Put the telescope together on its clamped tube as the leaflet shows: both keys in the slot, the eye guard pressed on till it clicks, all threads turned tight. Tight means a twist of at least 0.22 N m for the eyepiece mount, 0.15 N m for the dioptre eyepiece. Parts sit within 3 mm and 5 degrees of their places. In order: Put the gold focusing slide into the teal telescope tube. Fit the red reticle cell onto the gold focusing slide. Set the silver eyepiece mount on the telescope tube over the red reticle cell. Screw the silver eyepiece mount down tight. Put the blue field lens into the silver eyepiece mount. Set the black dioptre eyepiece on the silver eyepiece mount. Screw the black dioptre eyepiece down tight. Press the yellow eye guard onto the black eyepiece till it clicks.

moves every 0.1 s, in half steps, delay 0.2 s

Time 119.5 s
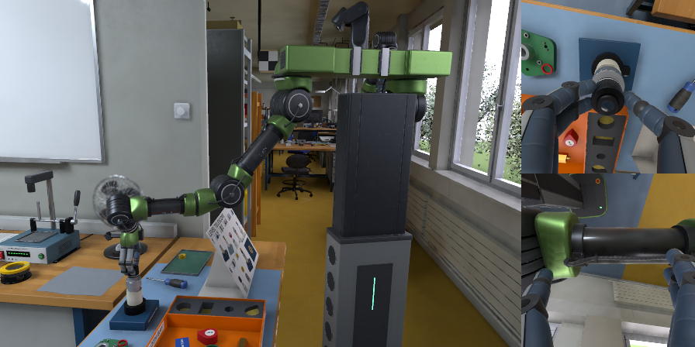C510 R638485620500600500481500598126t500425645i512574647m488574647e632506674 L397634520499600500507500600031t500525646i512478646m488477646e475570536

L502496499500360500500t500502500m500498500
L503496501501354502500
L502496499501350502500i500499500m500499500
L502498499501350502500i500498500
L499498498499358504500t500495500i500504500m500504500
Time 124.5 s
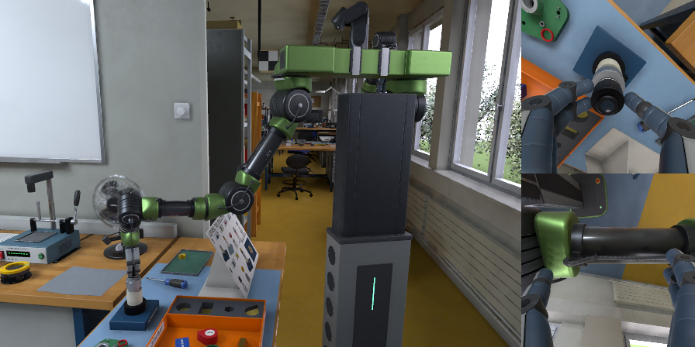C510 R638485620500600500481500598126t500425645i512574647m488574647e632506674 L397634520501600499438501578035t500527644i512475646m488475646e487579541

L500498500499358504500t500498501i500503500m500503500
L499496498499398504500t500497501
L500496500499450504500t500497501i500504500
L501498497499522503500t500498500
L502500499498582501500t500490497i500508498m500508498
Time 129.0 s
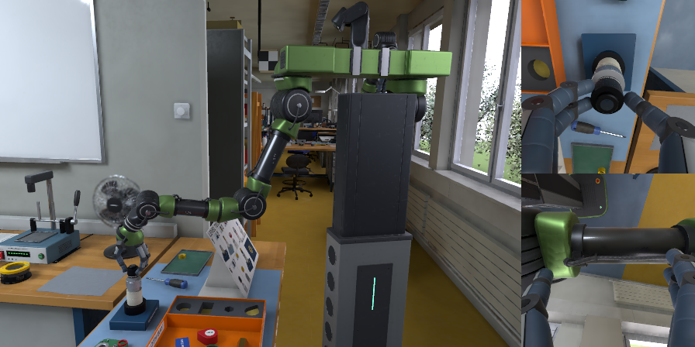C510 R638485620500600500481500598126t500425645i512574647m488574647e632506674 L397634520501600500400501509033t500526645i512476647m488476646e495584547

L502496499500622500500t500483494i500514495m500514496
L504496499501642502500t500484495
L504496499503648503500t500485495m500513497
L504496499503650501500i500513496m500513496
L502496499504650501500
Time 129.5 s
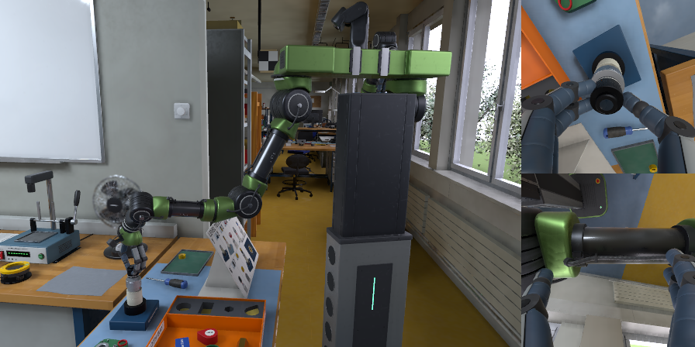C510 R638484620500600500481500598126t500425645i512574647m488574647e632506674 L397634520501600499431502572028t500523644i512478646m488478646e488580542

L502496499504644501500m500512496
L502496499504606499500t500485495i500512496
hold
L502496499502526499500t500486495
hold
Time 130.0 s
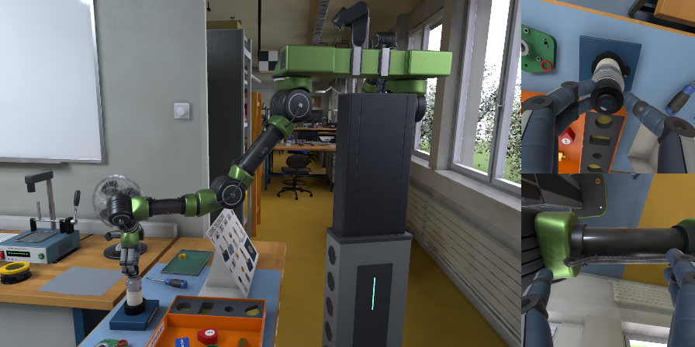C510 R638485620500600500481500598126t500425645i512574647m488574647e632506674 L397634520500600500505500600028t500523644i512478646m488478646e477572536

hold
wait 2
Lt500493498i500506498m500506498
L502496499500492500500t500501500i500501500m500501500
L501496497500454500500t500501500i500499500m500499500
L501496497500410500500t500502500i500497500m500498500
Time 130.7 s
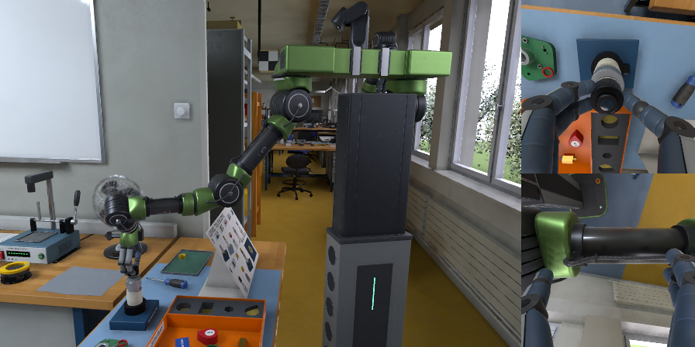C510 R638484620500600500481500598126t500425645i512574647m488574647e632506674 L398634520500600500511500599028t500523644i512478646m488478646e475570536

L501498497500376500500m500498500
L502498499501358502500t500501500
L504498499501354502500
L504498499501352502500
L502498499501350502500i500498500m500499500
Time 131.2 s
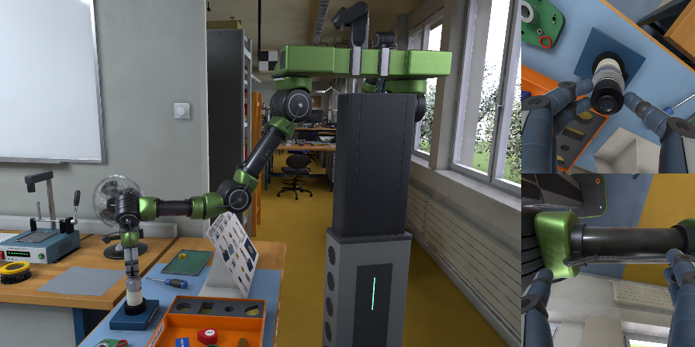C510 R638485620500600500481500598126t500425645i512574647m488574647e632506674 L397634520501600499446501584035t500526644i512475646m488475646e487579541

L500498500501358504500t500502501i500503500m500503500
L500498500499396504500t500494499i500505499m500505499
L500498500499448504500t500483495i500514496m500514496
L502498499499522503500t500472488i500522492m500522492
L502498499500582500500t500476490i500520493m500520493
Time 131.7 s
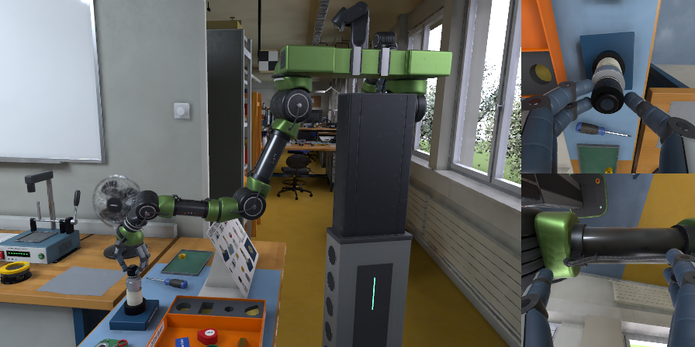C510 R638485620500600500481500598126t500425645i512574647m488574647e632506674 L397634520501600501400501509031t500525644i512477646m488477646e496585547

L502498499500624500500
L504496499501642502500t500479492i500518494m500518494
L504496499503648501500t500480492
L504496499503650501500t500480493i500517495m500517495
L502496499503650501500t500481493i500516495m500516495
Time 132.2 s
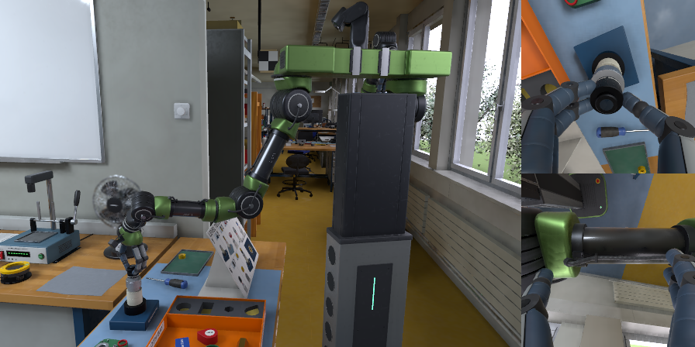C510 R638484620500600500481500598126t500425645i512574647m488574647e632506674 L397634520501600499417502556027t500523644i512478645m488478646e491582543

L504496499504644501500t500486495i500512496m500512496
L502496499504606501500t500495499i500504499m500504499
L502496499504554499500t500501500i500499500m500499500
L502496499502480499500t500502500i500498500m500498500
L501498497499418498500i500498500m500498500
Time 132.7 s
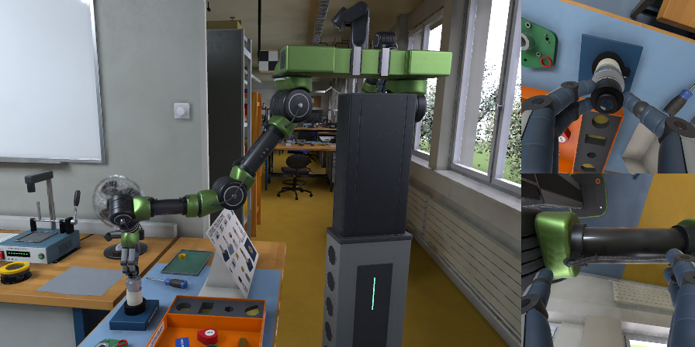C510 R638485620500600500481500598126t500425645i512574647m488574647e632506674 L397634520499600500505500600029t500524644i512478646m488478646e476571536

L502498499500376500500
L504498499500358500500
L504498499501354502500
L502496499501352502500
L502498499501352502500
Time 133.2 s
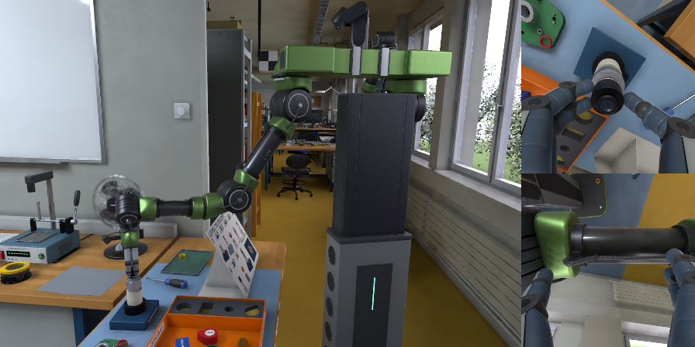C510 R638485620500600500481500598126t500425645i512574647m488574647e632506674 L397634520501600499446501584034t500526644i512475646m488475646e487579541

L500498500501358504500t500503502i500503501m500503501
L499498498499396504500t500495499i500505499m500505499
L500496500499448504500t500483495i500513496m500513496
L502496499501522502500t500471488i500522492m500522492
L503496501500582500500t500479492i500517494m500518494
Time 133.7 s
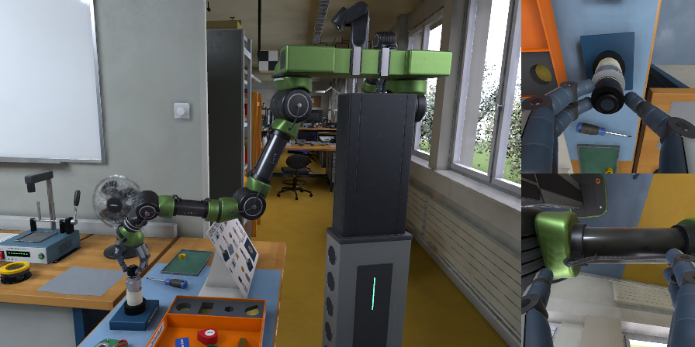C510 R638485620500600500481500598126t500425645i512574647m488574647e632506674 L397634519501600500400501509031t500525644i512477646m488477646e496585547

L503496501500624500500
L503496501501642502500t500482493i500515495m500516495
L503496501503648501500t500482494m500515495
L504496501503650501500t500483494
L504496499504650501500i500514496
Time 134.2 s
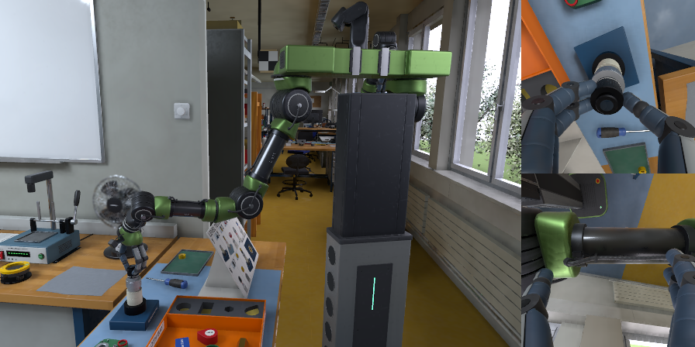C510 R638484620500600500481500598126t500425645i512574647m488574647e632506674 L397634520501600499424502565028t500523644i512479646m488478646e488580542

L504496499504642501500t500487496i500511497m500511497
L504494501504604501500t500496499i500504499m500504499
L504496499502552499500t500501500i500499500m500499500
L502496499502478499500t500502500i500498500m500498500
L502496499500418500500t500502500i500498500m500498500
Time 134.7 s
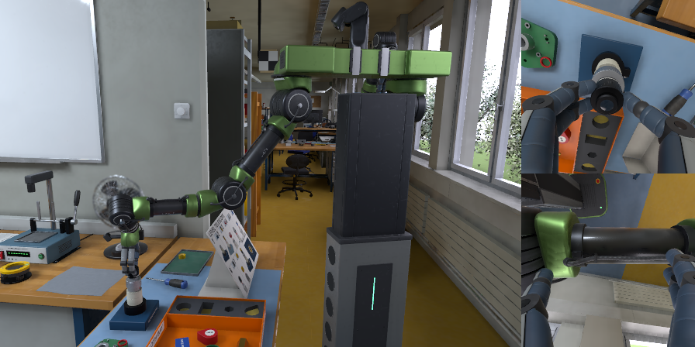C510 R638485620500600500481500598126t500425645i512574647m488574647e632506674 L397634520500600500505500600029t500524644i512478646m488477646e476571536

L502498499500376500500
L502498499501358502500
L502498499501352502500
L502496499501352502500
L499496498501352502500
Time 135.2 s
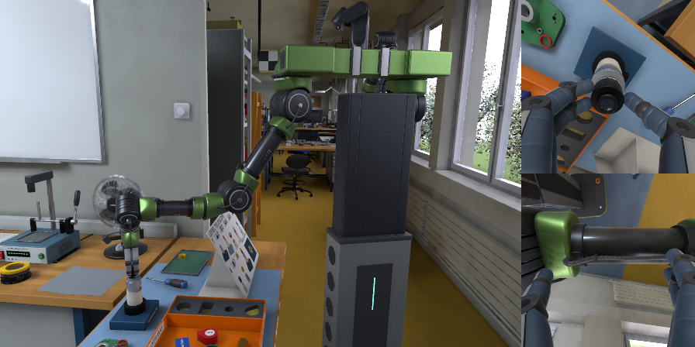C510 R638485620500600500481500598126t500425645i512574647m488574647e632506674 L397634520501600499446501584034t500526644i512475646m488475646e487579541

L499496498501358504500t500502501i500503500m500503500
L499496498499396504500t500495499i500505499m500505499
L500498500499448504500t500483495i500514496m500514496
L500498500499522503500t500472488i500521492m500522492
L503498501500582500500t500477491i500519493m500519493
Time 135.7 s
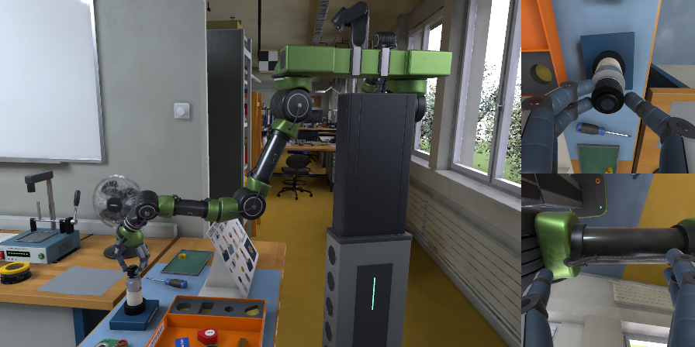C510 R638485620500600500481500598126t500425645i512574647m488574647e632506674 L397634519501600501400501509031t500525644i512477646m488477646e495585547

L503498501500624500500
L503496501501642502500t500480493i500517494m500518494
L504496501503648503500i500517495m500517495
L504496501503650503500t500482494i500516495
L504496499503650501500m500516495
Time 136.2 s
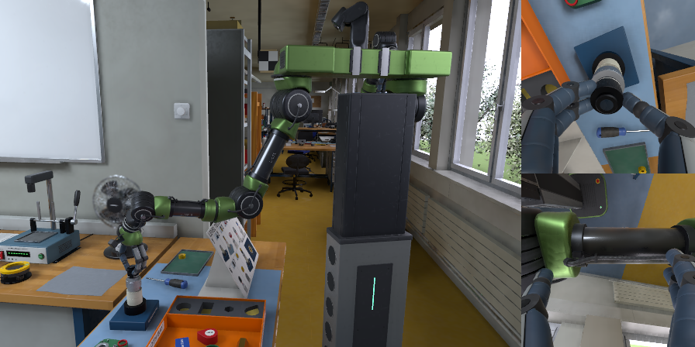C510 R638484620500600500481500598126t500425645i512574647m488574647e632506674 L397634520502600499418502557027t500523643i512479646m488478646e491582543

L504496501504642501500t500482494i500515495m500515495
L503496501504604499500t500483494i500514495m500514495
Lt500484495i500513496m500514496
L503496501502524499500
hold
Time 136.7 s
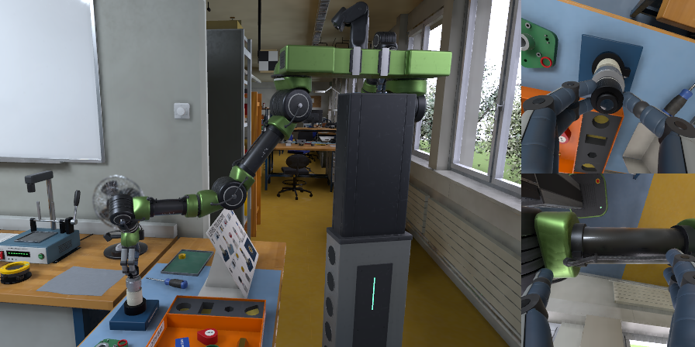C510 R638484620500600500481500598126t500425645i512574647m488574647e632506674 L397634520500600500505500600028t500523644i512479646m488478646e475570536

Lt500485495m500514496
hold
Lt500493498i500507498m500507498
Lt500501500i500501500m500501500
L501498497500476500500t500502500i500499500m500499500
L501498497500432500500t500503500i500498500m500498500
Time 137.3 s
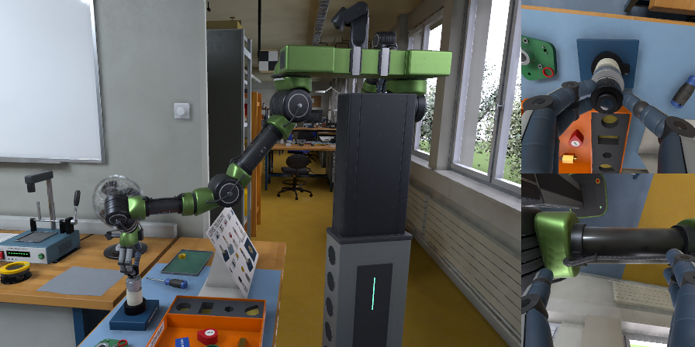C510 R638484620500600500481500598126t500425645i512574647m488574647e632506674 L397634520500600500511500599029t500524644i512478646m488477646e475570536

L501498497500390500500i500498500m500498500
L504498499501364502500
L502498499501354502500
L502498499501352502500i500497500m500498500
L502496499501350502500t500501501
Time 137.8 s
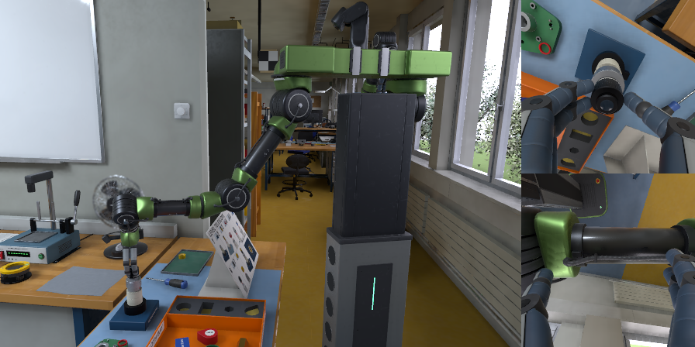C510 R638485620500600500481500598126t500425645i512574647m488574647e632506674 L397634520501600499465501594035t500527644i512476646m488475647e482576538

L501496497499350504500m500498500
L499496498499376504500t500497501i500504500m500505500
L497496499499420504500m500505500
L499496498499484504500t500496500
L502498499499554503500t500493498i500505498m500505498
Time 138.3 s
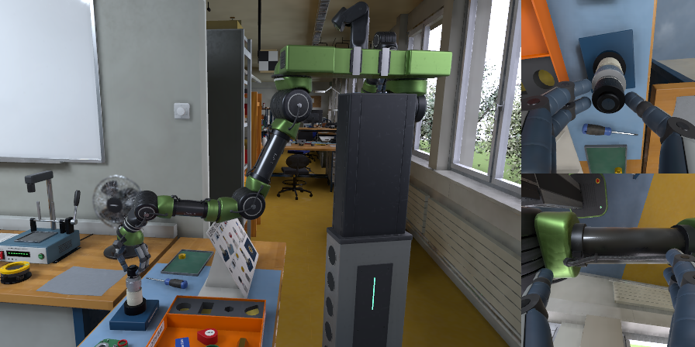C510 R638485620500600500481500598126t500425645i512574647m488574647e632506674 L397634520501600501401501513035t500526645i512475647m488475647e495584547

L502498499498606501500t500486495i500511496m500511496
L502498499500634500500t500482493i500515495m500514495
L502498499501646502500t500484494i500512496m500511496
L502496499503650501500t500484495i500513497m500512497
L502496499503650501500
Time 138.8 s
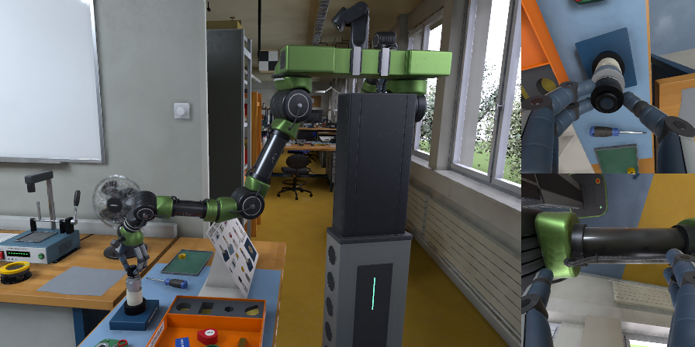C510 R638484620500600500481500598126t500425645i512574647m488574647e632506674 L397634520501600499417502556028t500523644i512477646m488478646e490581543

L501496497504650501500
L502496499504626501500t500492497i500507498m500506498
L502496499504584499500t500500499i500500499m500500499
L500496500502518499500t500501500i500498500m500498500
L499496498502448499500t500502500i500497500m500497500
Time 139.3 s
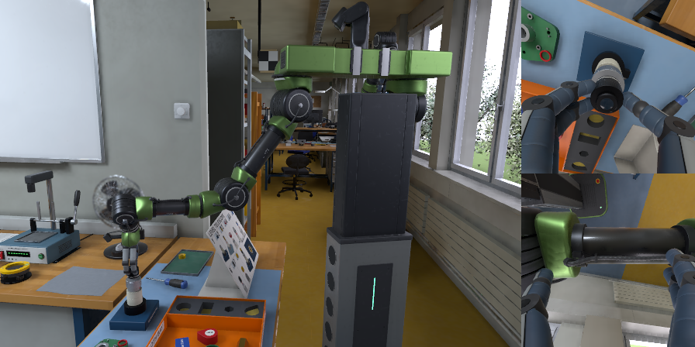C510 R638485620500600500481500598126t500425645i512574647m488574647e632506674 L398634520500600499493501600029t500523644i512477646m488478646e478573537

L501498497500394500500t500502500
L504496499500366500500
L504496499500354500500
L502496499503352501500i500499500m500499500
L502498499501352502500
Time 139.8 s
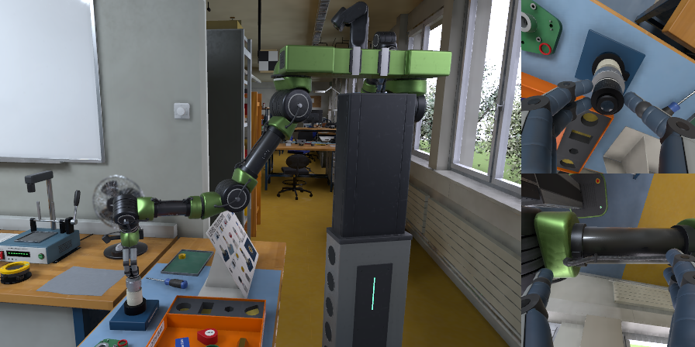C510 R638484620500600500481500598126t500425645i512574647m488574647e632506674 L397634520501600499464501593035t500527644i512474646m488475646e482576538

L500498500501352504500t500501500i500499500m500499500
L500498500499376504500t500497501i500504500m500504500
L500496500499418504500t500497501
L501496497499484503500t500497501m500503501
L502498499498554501500t500497499m500502500
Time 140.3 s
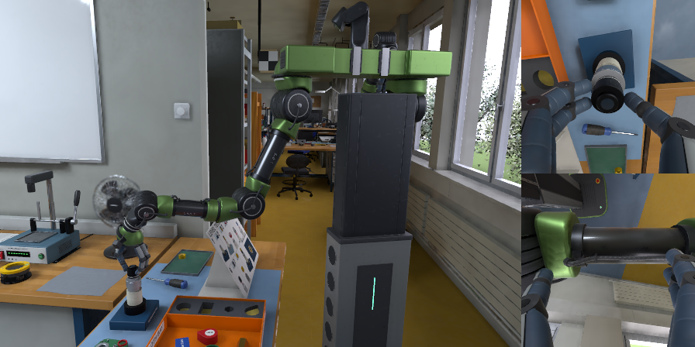C510 R638484620500600500481500598126t500425645i512574647m488574647e632506674 L397634520502600501402501520036t500527645i512474646m488475646e494584546

L502500499500606500500t500487495i500510497m500510497
L502500499501634502500t500478491i500517494m500516494
L501498497503646501500t500482493i500514496m500513496
L502496499503650501500t500482494i500515496m500514496
L502496499503652501500t500483494i500514496
